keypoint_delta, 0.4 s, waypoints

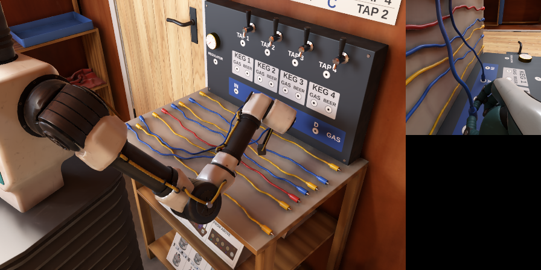R 213 671 988, 57 64 51, -67 1 74, 3, tips 19 33 107, 18 57 108, 7 45 63, -10 43 56, -22 42 51. Base. Camera 754, -2 58 81, 100 4 0

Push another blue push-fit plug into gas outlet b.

R480515582492501509497501501t501516490i504484489m500500500r500500500l500500500 B500500500
